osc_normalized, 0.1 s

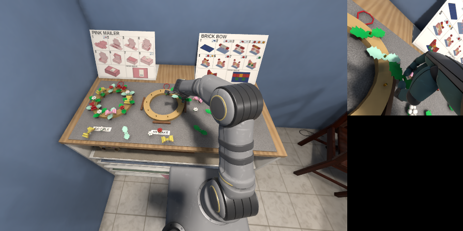R 553 129 909, 0 0 -100, 94 -35 0, 6, tips 14 26 90, 15 52 91, 6 37 56. Base. Camera 12 164 1502, 58 3 -81, 6 -100 0

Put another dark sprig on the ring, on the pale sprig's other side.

[0.000, 0.000, 0.000, 0.000, 0.000, 0.000, 0.92, 0.000, 0.000, 0.000, 0.000, 0.000, 0.000, 0.000, 0.000, 0.000, 0.000, 0.000, 0.000]
